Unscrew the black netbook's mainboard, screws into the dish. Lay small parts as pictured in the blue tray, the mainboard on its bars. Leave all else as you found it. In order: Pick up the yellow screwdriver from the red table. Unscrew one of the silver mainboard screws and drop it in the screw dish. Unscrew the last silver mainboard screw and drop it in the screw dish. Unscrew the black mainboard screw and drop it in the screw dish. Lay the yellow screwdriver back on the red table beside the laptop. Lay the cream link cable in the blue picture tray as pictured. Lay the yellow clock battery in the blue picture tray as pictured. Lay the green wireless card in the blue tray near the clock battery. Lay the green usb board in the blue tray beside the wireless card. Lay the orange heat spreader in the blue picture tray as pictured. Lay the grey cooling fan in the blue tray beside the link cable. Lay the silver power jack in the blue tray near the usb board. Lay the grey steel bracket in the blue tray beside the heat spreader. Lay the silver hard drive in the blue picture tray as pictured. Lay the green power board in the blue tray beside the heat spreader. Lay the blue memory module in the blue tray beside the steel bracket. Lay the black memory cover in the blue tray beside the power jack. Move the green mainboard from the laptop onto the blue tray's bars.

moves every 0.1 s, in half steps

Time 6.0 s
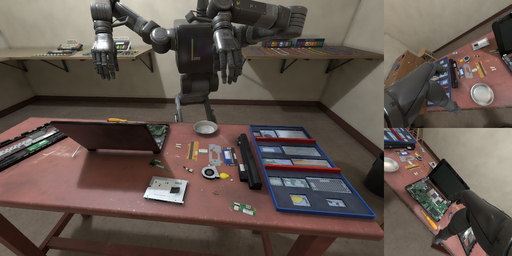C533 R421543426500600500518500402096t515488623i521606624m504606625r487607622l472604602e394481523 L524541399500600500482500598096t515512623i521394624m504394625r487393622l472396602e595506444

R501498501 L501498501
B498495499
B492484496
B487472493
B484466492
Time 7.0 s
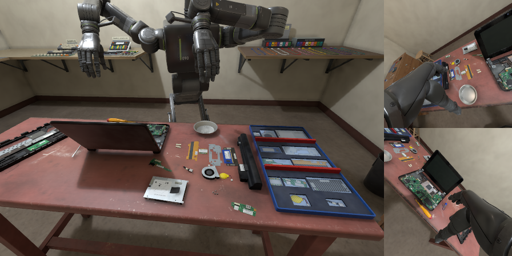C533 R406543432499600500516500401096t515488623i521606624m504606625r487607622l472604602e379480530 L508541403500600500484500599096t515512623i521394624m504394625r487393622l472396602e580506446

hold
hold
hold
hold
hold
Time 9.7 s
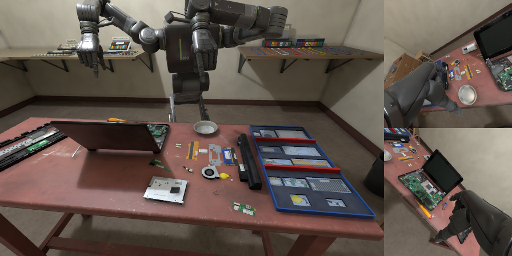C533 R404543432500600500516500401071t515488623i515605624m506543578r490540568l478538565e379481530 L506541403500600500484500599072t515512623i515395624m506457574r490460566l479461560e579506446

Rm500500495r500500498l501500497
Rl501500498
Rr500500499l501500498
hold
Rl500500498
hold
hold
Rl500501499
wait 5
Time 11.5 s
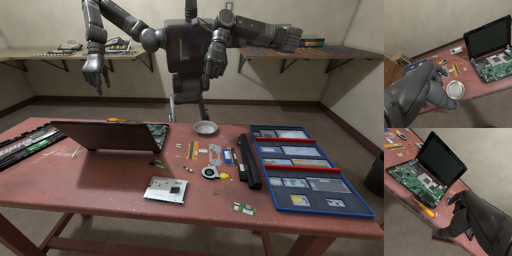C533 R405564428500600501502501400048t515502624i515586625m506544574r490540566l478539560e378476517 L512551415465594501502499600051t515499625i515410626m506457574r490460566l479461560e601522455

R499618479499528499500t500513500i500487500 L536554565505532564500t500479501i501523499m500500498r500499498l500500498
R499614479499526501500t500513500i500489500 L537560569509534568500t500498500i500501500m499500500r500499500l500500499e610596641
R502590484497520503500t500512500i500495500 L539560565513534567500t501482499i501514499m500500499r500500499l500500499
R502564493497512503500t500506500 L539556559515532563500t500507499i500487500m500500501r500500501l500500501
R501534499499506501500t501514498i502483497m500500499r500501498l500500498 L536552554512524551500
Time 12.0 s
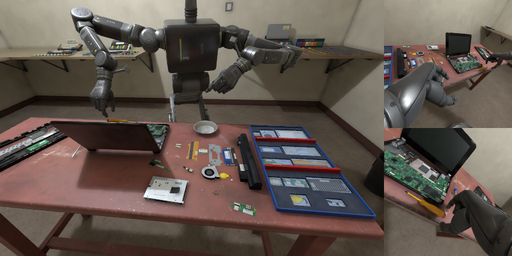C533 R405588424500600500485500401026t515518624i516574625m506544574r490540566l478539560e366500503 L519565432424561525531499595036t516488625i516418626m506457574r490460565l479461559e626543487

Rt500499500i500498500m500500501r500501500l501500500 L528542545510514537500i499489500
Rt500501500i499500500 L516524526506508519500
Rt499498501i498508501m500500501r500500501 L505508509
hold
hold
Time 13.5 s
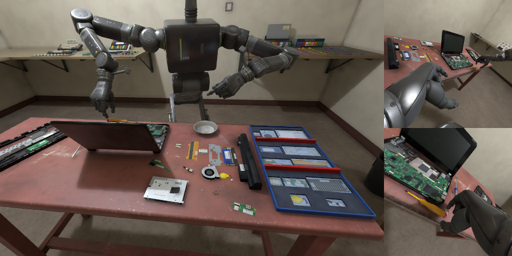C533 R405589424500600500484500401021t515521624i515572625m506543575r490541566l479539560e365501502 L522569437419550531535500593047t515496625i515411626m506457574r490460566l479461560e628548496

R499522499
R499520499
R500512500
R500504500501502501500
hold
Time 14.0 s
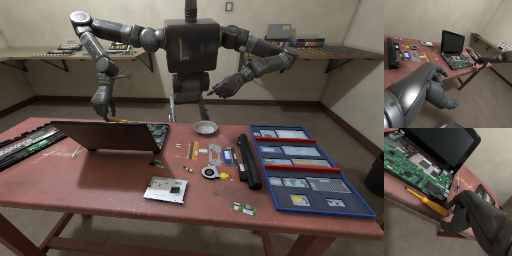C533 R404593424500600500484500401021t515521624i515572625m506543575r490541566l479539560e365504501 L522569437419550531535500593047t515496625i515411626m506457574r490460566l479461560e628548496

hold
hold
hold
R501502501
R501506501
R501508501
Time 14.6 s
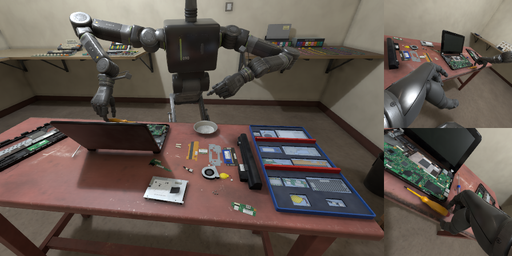C533 R404594424500600501484501401021t515521624i515572625m506543575r490541566l479539560e365505500 L522569437419550531535500594047t515496625i515411626m506457574r490460566l479461560e628548496

R501508501
R501508501
R501508499
R503508500
R501498501
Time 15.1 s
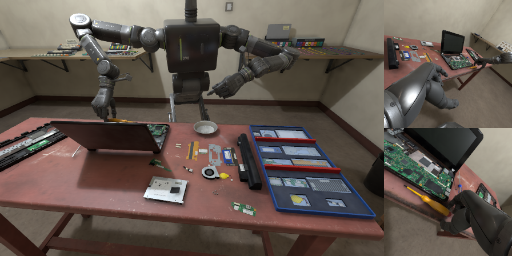C533 R404596424500600500483500401021t515521624i515572625m506543575r490541566l479539560e364506499 L522569437419550531535500593047t515496625i515411626m506457574r490460566l479461560e628548496

Ri500501501
hold
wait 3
R503498500
R503496500
R503496500
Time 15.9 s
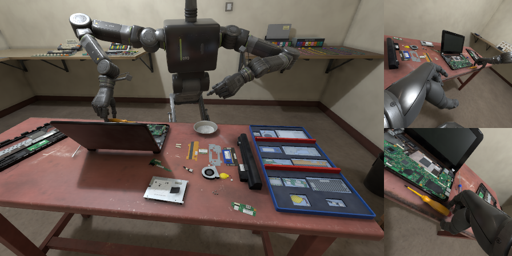C533 R404596424500600501484501401021t515521624i515573626m506543574r490541566l479539560e364506499 L522569437419550531535500593047t515496625i515411626m506457574r490460566l479461560e628548496

hold
hold
Rt500506500i500494500
hold
Ri500494500
Rt500505500i500493500
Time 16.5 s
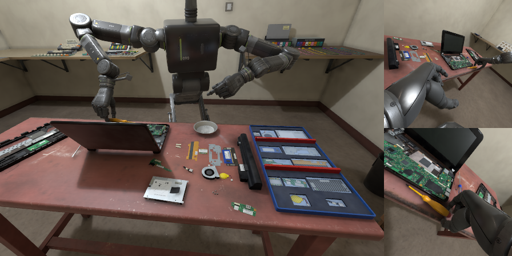C533 R404595424500600501484501401013t515527624i515567626m506543574r490541566l479539560e364506499 L522569437419550531535500593047t515496625i515411626m506457574r490460566l479461560e628548496

Rt500504500i500494500
Rt500504500i500493500
Rt500504500i501493500
Rt500505500i501493500
Rt500504499i501495498m500500499r500500499l500500499
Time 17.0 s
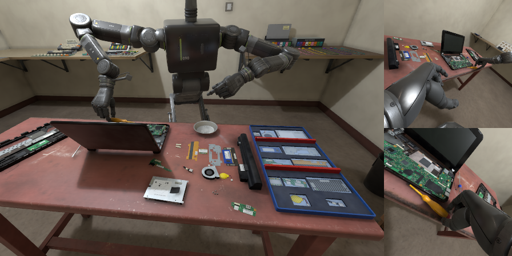C533 R404595424500600501484500401006t515530625i516560627m506543575r490541566l479539560e364506499 L522569437419550531535500593047t515496625i515411626m506457574r490460566l479461560e628548496

Rt501506498i501494497m500500497r500500497l500500497
hold
Rt501507498m500500497r500500497
Rt501506498m500500497r500500497l500500498
hold
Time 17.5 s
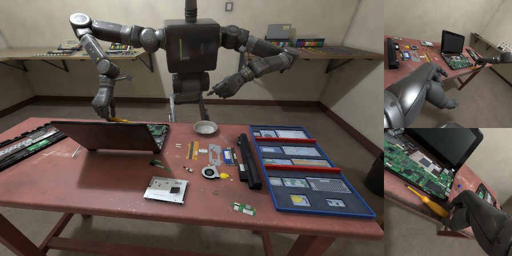C533 R404595424500600501484501401006t515531624i516560625m506544570r490540562l479539556e364506499 L522569437419550531535500593047t515496625i515411626m506457574r490460566l479461560e628548496

Rm500500497r500500497l500501498
hold
R496498501m500500497r500501498l500501498
R490498501
R483496502
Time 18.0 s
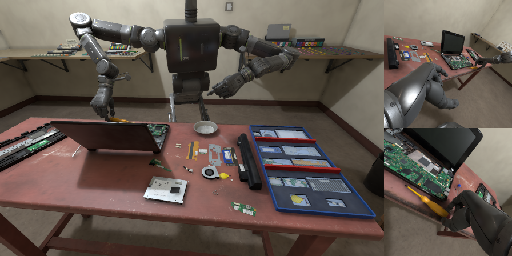C533 R403595424500600501484501401006t515531624i516560625m506544567r490541559l478540554e365505500 L522569437419550531535500593047t515496625i515411626m506457574r490460566l479461560e628548496

R483496502
R483498502
R489498502
R493498501
hold
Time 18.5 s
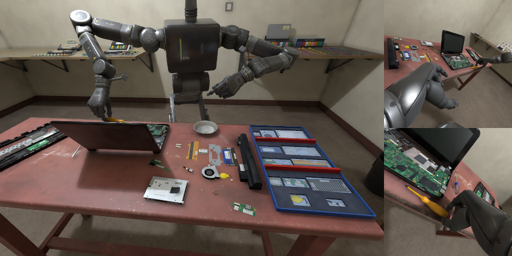C533 R400595424500600501484501401006t515531624i516560625m506544567r490541559l478540554e365503501 L522569437419550531535500593047t515496625i515411626m506457574r490460566l479461560e628548496

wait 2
Rt500503499i500497499
Rt500499500i500499500
Ri500501500
Rt500499500i500502500
Rt500498500i500503500
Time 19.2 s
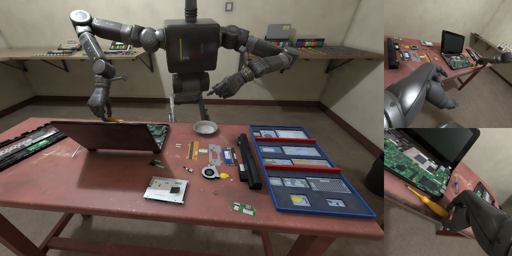C533 R400595424500600501484501401008t515529624i516561626m506544567r490541559l478540554e365503501 L522569437419550531535500593047t515496625i515411626m506457574r490460566l479461560e628548496

Rt500497500i499503500
Rt500493500i499508500m500500502r500500502l500500502
Rt500496500r500499505l501498503
Ri500506500m500500502
Rm500500502r500499504l501499504
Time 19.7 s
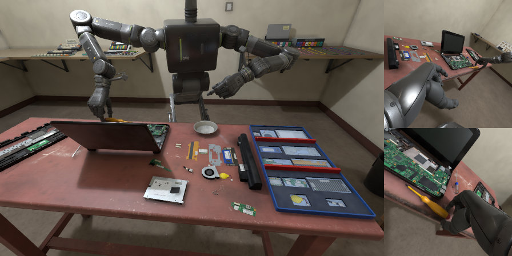C533 R400595424500600501484501401018t515524624i515569626m506544568r490540563l479539556e365503501 L522569437419550531535500593047t515496625i515411626m506457574r490460566l479461560e628548496

Rm500500502l500500503
Rm500500502r500500502l500500502
Rm500500502l500500501
Rm500500502
R506498500m500500502
R510496499m500500502
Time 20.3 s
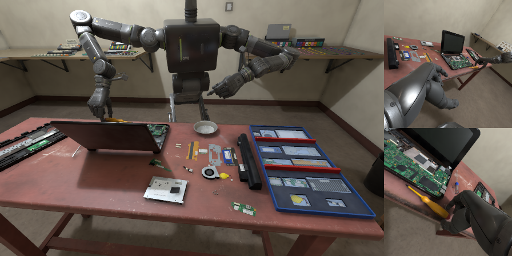C533 R400595424500600501484501401018t515524624i515571626m506543572r490540566l479539559e365503501 L522569437419550531535500593047t515496625i515411626m506457574r490460566l479461560e628548496

R514496498m500500502
R516496499m500500502
R513498499
hold
hold
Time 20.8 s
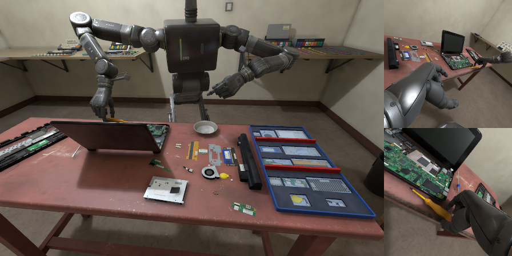C533 R403595423500600501484501401018t515524624i515571626m506543574r490540566l479539559e365505500 L522569437419550531535500593047t515496625i515411626m506457574r490460566l479461560e628548496

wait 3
Rt500504500i500494500
hold
Rt500504500i500494500
Rt500504500i500494500
Ri500494500
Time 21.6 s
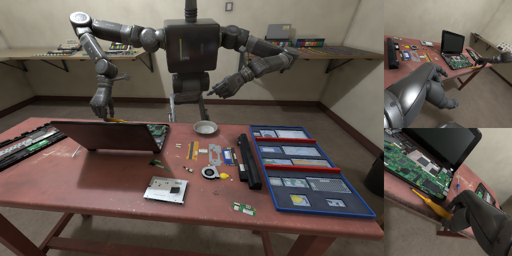C533 R403595424500600501484501401009t515529624i515563626m506543574r490540566l479539559e365505500 L522569437419550531535500593047t515496625i515411626m506457574r490460566l479461560e628548496

Rt500503500i500494500
Rt500501500i500497499
Rt500505499i501494498m500500498r500500498l500501499
Rm500500497r500500497l501500497
Rt501508498i501493498
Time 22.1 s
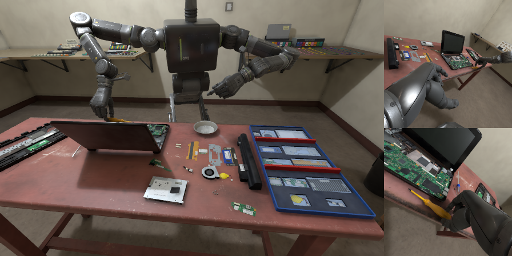C533 R402595424500600501484501401008t515529624i516560626m506544572r490540564l479539558e365505500 L522569437419550531535500593047t515496625i515411626m506457574r490460566l479461560e628548496

Rm500500497r500500497l501500497
Rm500500497r500500497
Rt501506499m500500497l500501498
hold
R501490501m500500497r500501498l500501499 L500502500
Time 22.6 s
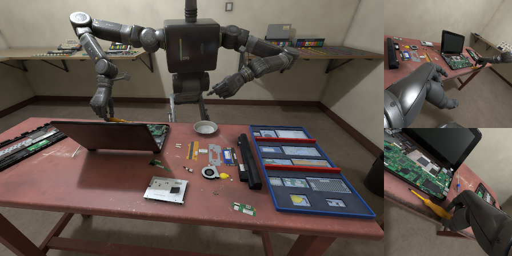C533 R403595424500600501484501401008t515529624i515560626m507544569r490540561l479540555e365505500 L522569437419550531535500593047t515496625i515411626m506457574r490460566l479461560e628548496

R503482500 L500504500499500501500
R507472499499496501500
R517468495499490501500 L503500500
R544466486500480500500
R573466476501472499500
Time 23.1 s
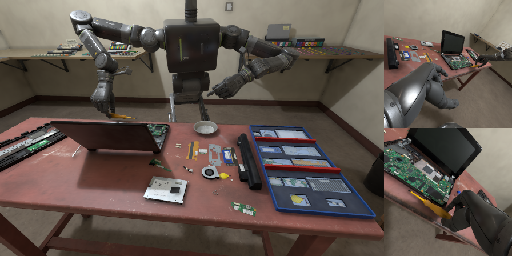C533 R408588421499600500493500400008t515529625i515560626m507544567r491541559l479540554e365503501 L522569437419550531536500593047t515496625i515411626m506457574r490460566l479461560e628548497

R597474466499466499500
R610480463499462499500
R617484461500460500500
R617484461500458500500
R616486460499458499500
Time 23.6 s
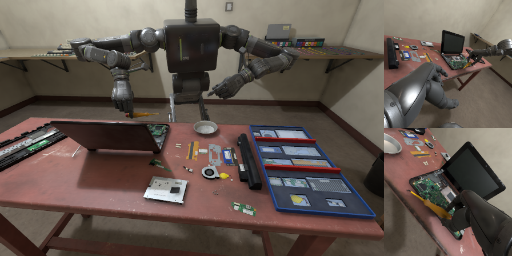C533 R436584412500600500527500404008t515529625i515560626m507544567r491541559l479540554e365529484 L522570437419550531535500594047t515496625i515411626m506457574r490460566l479461560e628548497

R616484460499460499500e557622403
R619484460499460499500e571598398
R619484463500460500500e580574398
R617486461500458500500e587556402
R616484463499460499500e591540410
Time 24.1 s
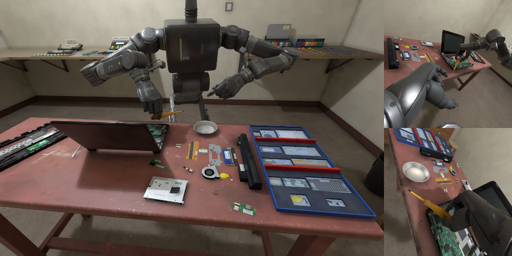C533 R466581401500600500560500420008t515529625i515560626m507544567r491541559l479540554e383553459 L522570436419550531535500594047t515496625i515411626m506457574r490460566l479461560e628548497

R616484463499460499500e593526415
R614484464499460499500
R617482470499460499500
R618480480499460499500
R613478507499460499500
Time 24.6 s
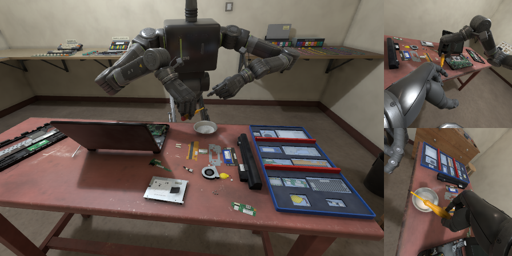C533 R497577394500600500584500446008t515529625i515560626m507544567r491541559l479540554e408557439 L522570436419550531535500593047t515496625i515411626m506457574r490460566l479461560e628548497

R604474535499462499500
R580476559499468499500
R552478567499478499500
R523488547499488499500
hold
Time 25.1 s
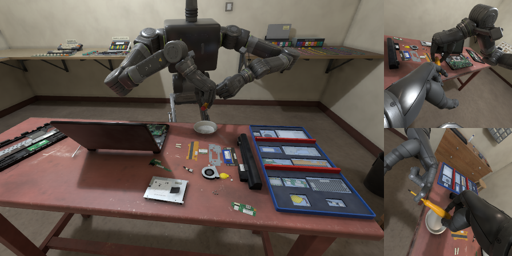C533 R512572406501600499594499465008t515529625i515560626m507544567r491541559l479540554e421556434 L522570437419550531535500593047t515496625i515411626m506457574r490460566l479461560e628548497

R497498503
hold
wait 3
L497498503
R499498501501500501500
L497496503
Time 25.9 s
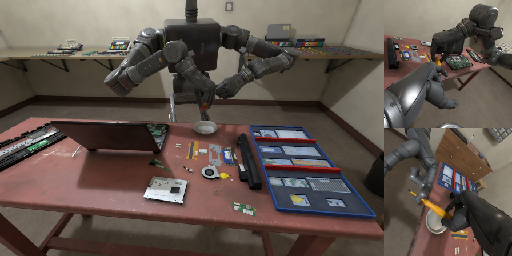C533 R512572406500600500594500465008t515529625i516560626m507544567r491541559l479540554e421556434 L522570437419550531535500594047t515496625i515411626m506457574r490460566l479461560e628548497

Ri501495499r499501499l500500499
L497498503
hold
R499488501t501509497i501492497m500500499
R494474500t501510497i501491497m500501498r500501499l500501499 L499498501
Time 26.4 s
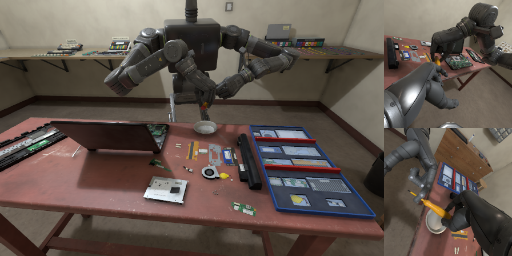C533 R512571406500600500594500465007t515530624i516561626m507544566r490542558l478541553e421556433 L522570437419550531535500593047t515496625i515411626m506457574r490460566l479461560e628548497

R494464500i501490497r500501498l500501498
R497462500m500501498
R500460503
R500460506
R501462510
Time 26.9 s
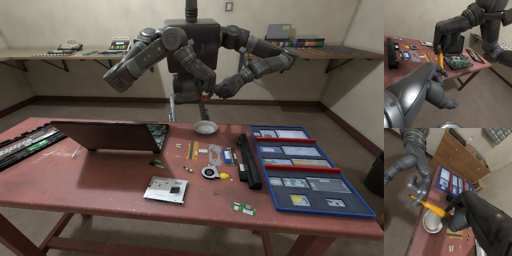C533 R511562406500600500594500465008t515530624i515561626m507545564r490542557l478541551e422551431 L522569437419550531535500593047t515496625i515411626m506457574r490460566l479461560e628548497

R502464511
R505464514
R505464517
R505466520
R506468521
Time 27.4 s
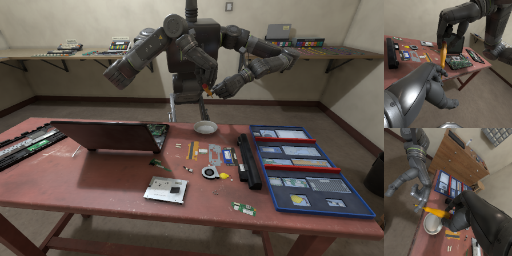C533 R513553410500600500594500465008t515530624i515561626m507545564r490542557l478541551e425547429 L522569437419550531536500593047t515496625i515411626m506457574r490460566l479461560e628548497

R506470524
R508472526
R508474529
R509478530
R510480531
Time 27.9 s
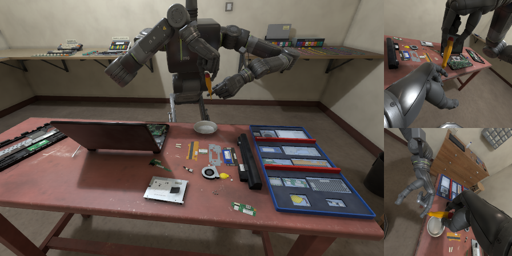C533 R515547416500600500594500465008t515530624i515561626m507545564r490542557l478541551e428543427 L522570437419550531535500593047t515496625i515411626m506457574r490460566l479461560e628548497

R510482531
R510486534
R512488536
R512492536
R512494536
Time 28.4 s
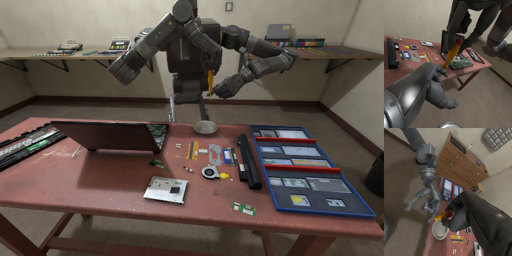C533 R519545425500600500594500465008t515530624i515561626m507545564r490542557l478541551e432541426 L522570437419550531535500593047t515496625i515411626m506457574r490460566l479461560e628548497

R508496529
hold
R496498498
R491500481
R484500468
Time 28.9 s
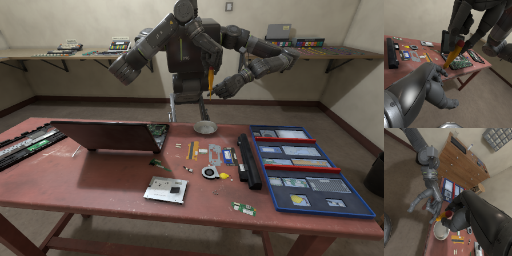C533 R519545425500600500594500465008t515530624i515561626m507545564r490542557l478541551e433541426 L522570437419550531535500594047t515496625i515411626m506457574r490460566l479461560e628548497

R482498460
R484496466
hold
hold
hold
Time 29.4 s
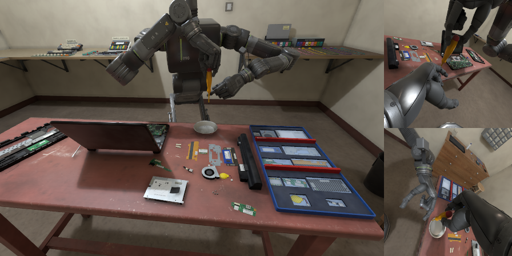C533 R517545419500600500594500465008t515530624i515561626m507545564r490542557l478541551e430542426 L522569437419550531535500593047t515496625i515411626m506457574r490460566l479461560e628548497

hold
hold
R484488498499520499500 Lt500496500i500504500
R469482496500542500500 Lt500490500i500509500
R455490493500560500500 Lt500489500i500510500
R449506490501570499500e466484505 L494498500500500497500t500490500i500510500
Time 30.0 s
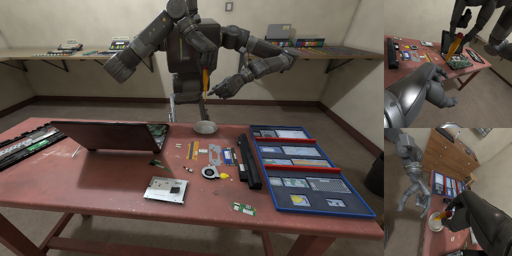C533 R512543418500600500582500443008t515530624i515561626m507545564r490542557l478541551e427539426 L522569437419550531535500593036t515488625i515419626m506457574r490460566l479461560e628548497

R448514488501576499500e457466504 L481500488495498483500t500491500i500512500
R447514490501576499500t500510498m500500499r500501499e455442504 L464500473488494467500t500491500i500513500
R448514491501576499500e460430504 L450510462482492448500t500491500i500509500
R448514491501576499500e469428505 L442522456479490437500t500490500i500507500
R448514491501576499500e480428505 L438528451478486433500t500497499i501506499
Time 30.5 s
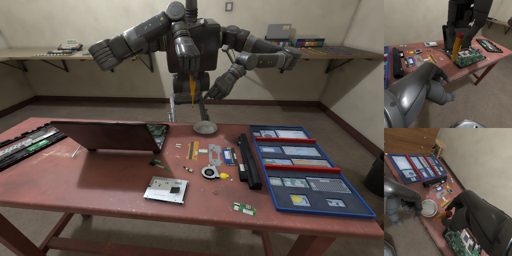C533 R499547415502600501529500404008t515530624i515561626m507545563r490543556l478541551e417526428 L513573429439576521531499595015t515475625i515433626m506457574r490460566l479461560e621545479

R447514490501576499500e486426508 L439532450478486430500t500499500i500503500
R448514491500576500500e496430507 L439534450480486429500t500500499i500502499
R448514491499578499500e500430508 L439538453481488430500t500494499i500504499m500500499r500500499l500500499
R448516491499578499500e507440507 L452546466485490443500t500499500i500499500m500500501r500501500l501500500
R449514490499578499500e508440509 L467548479490492457500t500499500i500501500m500500501r500501500
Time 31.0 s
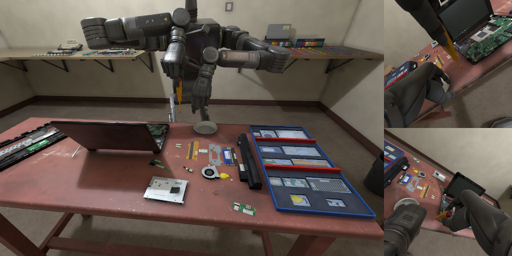C533 R485552412504600499462500407008t515530624i515561626m507545563r490543556l478541551e415509430 L500584416489599502521500598008t515470624i516438625m506457574r490460565l479461559e590540450

R454514491500576497500e508440512 L486534491495496477500t500500501i500497501m500500501r500500501
R454512491499578499500e511440512 L496512498497498491500
R452514493500578500500e515446513 L503502503
R452516493500576500500e515450513
R461524493499562499500e515462510 Li499500500
